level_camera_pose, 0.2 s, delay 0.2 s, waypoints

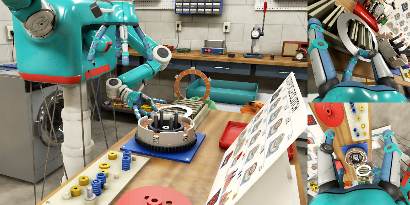R -78 92 719, -1 100 0, -24 -1 97, 126, tips 0 -73 123, 72 0 123, 0 72 123, -72 0 123. L 11 355 1110, 82 30 -49, 19 -94 -26, 0, tips 0 5 122, 92 0 112, 0 -4 122, -92 0 112. Base. Camera 1242, 0 28 96, 100 -2 0
R480523430499600500476499597126t500500500i500500500m500500500r500500500 L503589528582530451519406474000t500500500i500500500m500500500r500500500 B500500500

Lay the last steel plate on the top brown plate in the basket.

L503586528583525450517404479000t500475480i495500504m500534465r505500504
